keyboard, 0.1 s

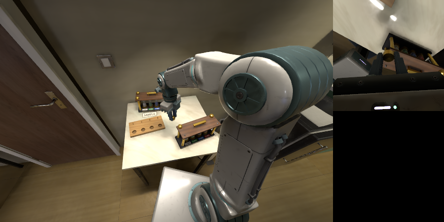R 36 478 390, 14 98 -11, 62 0 78, 24. Base. Head 13 48. Camera 693, 0 74 67, 100 0 0

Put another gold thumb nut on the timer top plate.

> d5 r8 s4 q8 x5
